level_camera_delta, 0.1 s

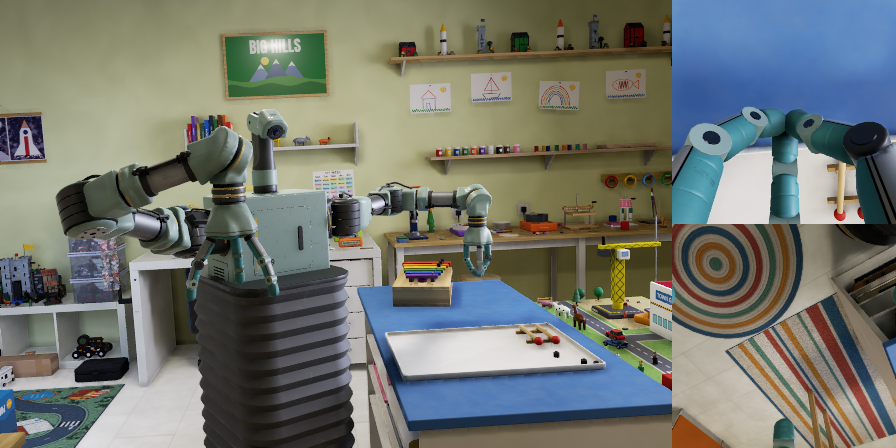R -192 227 1106, 0 100 0, 84 0 54, 142, tips 0 -82 147, 71 41 147, -71 41 147. L 439 400 1988, 0 100 1, 90 -1 44, 0, tips 0 9 146, 7 -3 147, -6 -3 147. Base. Camera 557, -1 11 99, 100 5 0

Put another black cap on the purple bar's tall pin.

R500499501500500500500 L500500501500500500500t500497498i496503497m506504497 B519487495
